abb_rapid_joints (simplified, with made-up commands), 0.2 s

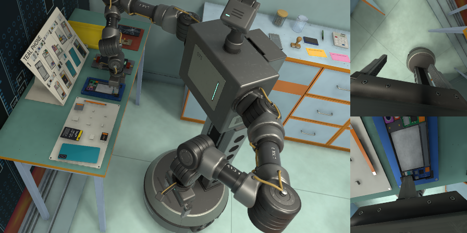R joints 85 60 -116 127 -67 -20 8, 349 -372 836, 0 0 -100, -57 -82 0, 0. L joints 114 53 -106 131 -84 13 166, 408 335 1039, 0 0 -100, 0 -100 0, 110. Torso joints 761. Base. Camera 738 650 2011, -39 -50 -77, -88 46 15
T_ROB_R: MoveAbsJ [85.1,60.2,-116.0,127.3,-66.8,-19.7,8.4], v10, fine, tool0;
T_ROB_R: g_MoveTo 0.0;
T_ROB_L: MoveAbsJ [114.3,53.5,-105.7,131.0,-83.7,13.5,166.4], v10, fine, tool0;
T_ROB_L: g_MoveTo 110.0;
Set_torso [760.5];
Set_base [0.0,0.0,0.0];

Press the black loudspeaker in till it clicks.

T_ROB_R: MoveAbsJ [85.2,60.3,-115.8,126.7,-66.7,-19.3,7.8], v20, fine, tool0;
T_ROB_R: g_MoveTo 0.3;
